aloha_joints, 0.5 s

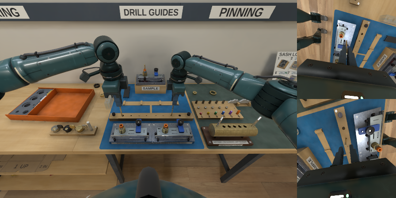R joints 81 21 -82 67 80 -92 -46, 566 -126 135, -1 -1 -100, -100 -1 1, 20. L joints 91 33 -85 98 91 -94 -25, 471 118 213, 2 -1 -100, 100 0 2, 5. Torso joints 461. Base. Head 0 41. Camera 113 0 546, 75 0 -66, 0 -100 0
[1.585, 0.577, -1.477, 1.705, 1.582, -1.648, -0.438, 0.04, 1.409, 0.372, -1.426, 1.168, 1.405, -1.602, -0.797, 0.18, 0.461, 0.000, 0.000, 0.000, 0.001, 0.722]

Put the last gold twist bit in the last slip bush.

[1.557, 0.629, -1.479, 1.817, 1.574, -1.637, -0.379, 0.00, 1.406, 0.370, -1.429, 1.164, 1.397, -1.593, -0.799, 0.18, 0.461, 0.000, 0.000, 0.000, -0.001, 0.719]
